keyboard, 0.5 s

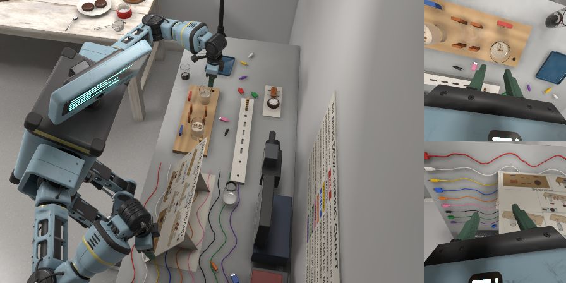R -163 1257 517, 13 99 0, -11 1 99, 72. L 30 1321 1312, -6 100 1, 15 0 99, 40. Base. Camera 1492, 2 80 59, 100 -2 0

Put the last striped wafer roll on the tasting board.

L> d117 f6 s26 l2 x13
